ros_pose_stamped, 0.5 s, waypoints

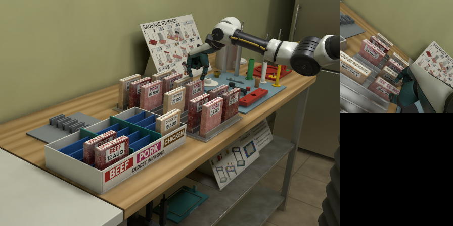R 516 -649 148, 0 0 -100, 87 -49 0, 19, tips 15 23 124, 15 71 125, 6 43 74, -10 40 66, -21 39 60. Base. Camera 498 906 638, 6 -92 -39, -99 -10 6
pose: {position: {x: 0.5160, y: -0.6492, z: 0.1483}, orientation: {x: -0.863, y: -0.505, z: -0.002, w: 0.000}}
gripper: {position: 0.0194}
thumb: {thumb_x: 0.0153, thumb_y: 0.0228, thumb_z: 0.1245}
index: {index_x: 0.0149, index_y: 0.0711, index_z: 0.1254}
middle: {middle_x: 0.0061, middle_y: 0.0433, middle_z: 0.0740}
ring: {ring_x: -0.0097, ring_y: 0.0404, ring_z: 0.0658}
little: {little_x: -0.0214, little_y: 0.0389, little_z: 0.0596}
base: {forward: 0.0000, left: 0.0000, turn_left: 0.000}

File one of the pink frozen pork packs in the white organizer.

pose: {position: {x: 0.5183, y: -0.6494, z: 0.1469}, orientation: {x: -0.863, y: -0.505, z: -0.001, w: 0.000}}
thumb: {thumb_x: 0.0155, thumb_y: 0.0229, thumb_z: 0.1245}
index: {index_x: 0.0147, index_y: 0.0708, index_z: 0.1254}
middle: {middle_x: 0.0057, middle_y: 0.0437, middle_z: 0.0738}
little: {little_x: -0.0216, little_y: 0.0389, little_z: 0.0594}
base: {forward: 0.0008, left: 0.0004, turn_left: 0.000}
